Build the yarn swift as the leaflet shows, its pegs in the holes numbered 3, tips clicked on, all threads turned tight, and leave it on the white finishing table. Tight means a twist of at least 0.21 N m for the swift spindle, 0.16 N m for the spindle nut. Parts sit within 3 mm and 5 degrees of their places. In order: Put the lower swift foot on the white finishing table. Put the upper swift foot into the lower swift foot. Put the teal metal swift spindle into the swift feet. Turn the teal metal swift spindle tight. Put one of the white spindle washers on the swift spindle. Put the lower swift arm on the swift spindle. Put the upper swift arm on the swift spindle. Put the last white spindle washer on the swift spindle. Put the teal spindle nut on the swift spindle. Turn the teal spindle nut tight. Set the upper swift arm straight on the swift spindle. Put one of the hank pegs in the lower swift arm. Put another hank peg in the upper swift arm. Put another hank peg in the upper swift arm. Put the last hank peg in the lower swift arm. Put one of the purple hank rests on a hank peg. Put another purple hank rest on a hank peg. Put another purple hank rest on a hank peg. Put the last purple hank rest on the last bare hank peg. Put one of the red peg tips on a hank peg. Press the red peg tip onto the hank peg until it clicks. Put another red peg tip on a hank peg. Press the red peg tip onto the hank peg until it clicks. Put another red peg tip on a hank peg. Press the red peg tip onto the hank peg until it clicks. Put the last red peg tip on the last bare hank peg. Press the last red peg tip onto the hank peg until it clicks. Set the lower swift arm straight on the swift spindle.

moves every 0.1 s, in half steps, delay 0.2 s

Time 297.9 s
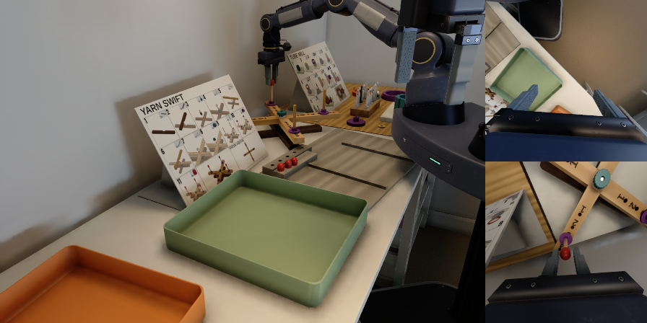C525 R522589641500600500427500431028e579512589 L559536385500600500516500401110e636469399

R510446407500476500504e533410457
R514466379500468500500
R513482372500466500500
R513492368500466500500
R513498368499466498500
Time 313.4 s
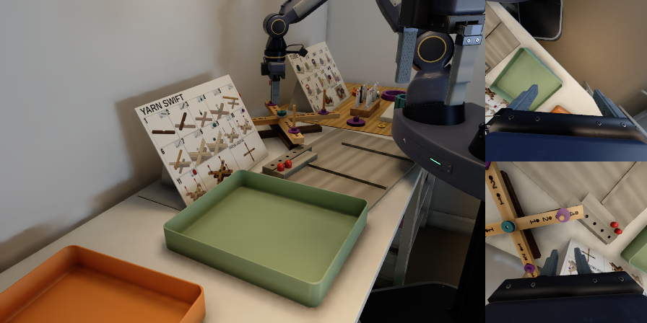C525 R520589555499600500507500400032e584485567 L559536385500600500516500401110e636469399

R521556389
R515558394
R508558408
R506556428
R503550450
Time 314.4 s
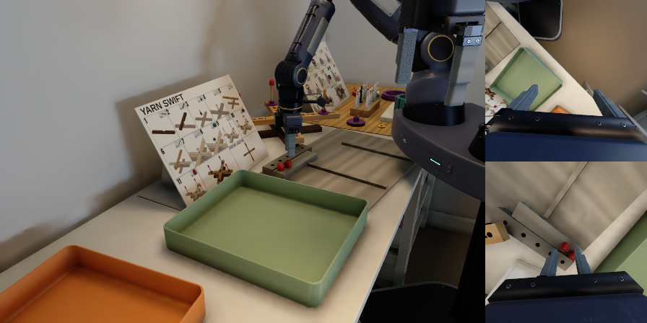C525 R527615514500600500507500400032e563495547 L559536385500600500516500401110e636470399

hold
hold
hold
R502498503
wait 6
R498506501
R495516504
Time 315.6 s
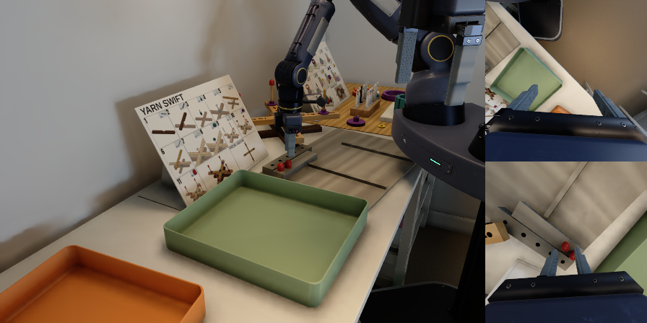C525 R527615514500600500507500400032e563495547 L559536385500600500516500401110e636470399

R498530504
R500540503
R501540502
R503530500
R503518500
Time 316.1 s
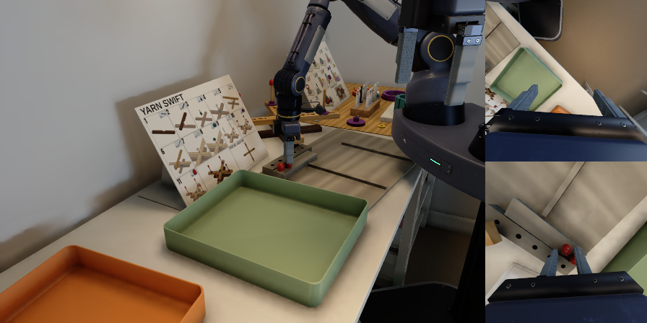C525 R526622514500600500507500400032e559499546 L559536385500600500516500401110e636470399

hold
hold
R501498502498498501468
hold
hold
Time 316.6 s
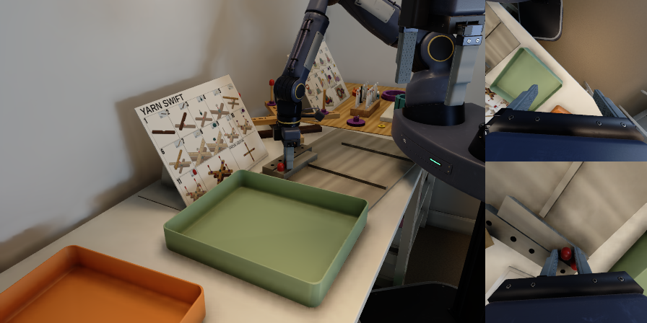C525 R526626514500600500507500400032e557502545 L559536385500600500516500401110e636470399

R502498499
hold
hold
hold
hold
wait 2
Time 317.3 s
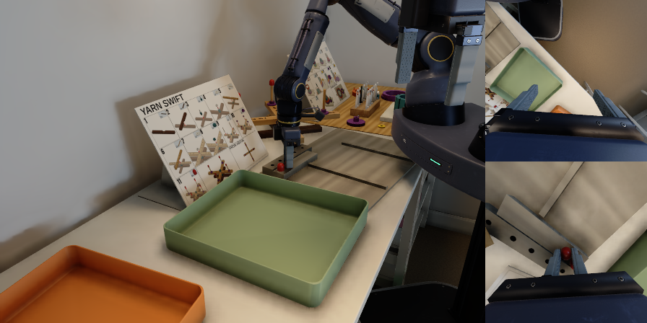C525 R526626514500600499508499400021e557502545 L559536385500600500516500401110e636470399

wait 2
R502480503
R505456506
R509426516
R513408528
R522402549
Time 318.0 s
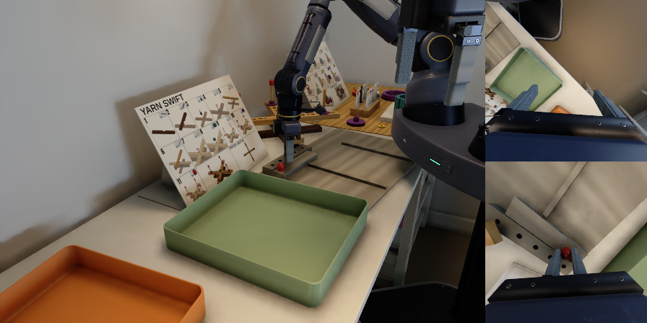C525 R526620515500600499508499400020e560499547 L559536385500600500516500401110e636470399

R531408567
R538418584
R542428591
R544442597
R546450603
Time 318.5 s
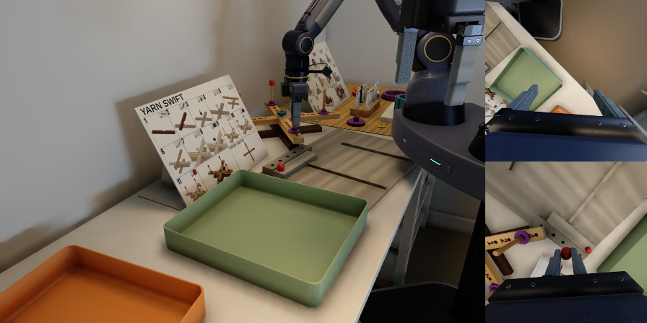C525 R535594534499600499508499400020e585481560 L559536385500600500516500401110e636470399

R548458609
R548464609
R548472609
R550476613
R551482614
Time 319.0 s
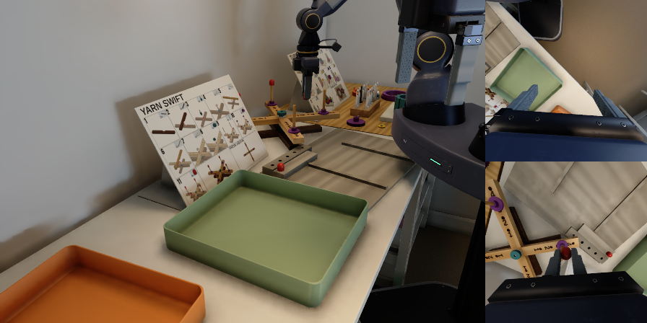C525 R547584562500600499508499400020e606474564 L559536385500600500516500401110e635470399

R551490614
R550498615
R548504609
R542514596
R536522578
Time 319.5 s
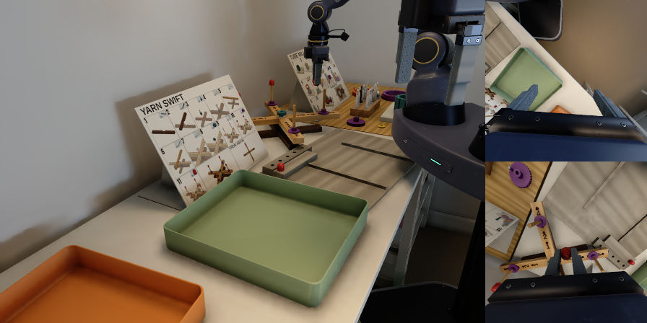C525 R559582589500600499508499400020e613472564 L559536385500600500516500401110e635470399

R525528553
R515528529
R508516514
R504506505
hold
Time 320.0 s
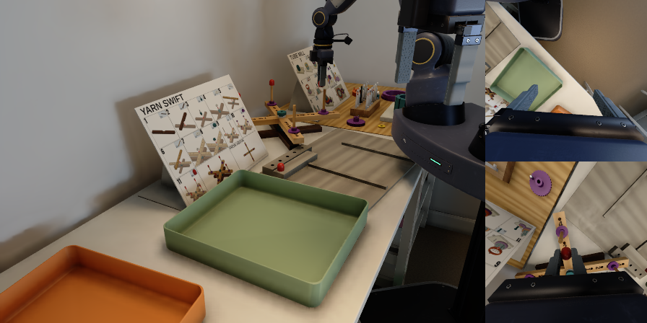C525 R565588604500600499508499400020e610475569 L559536385500600500516500401110e635470399

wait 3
R503498498
hold
hold
R502498499
hold
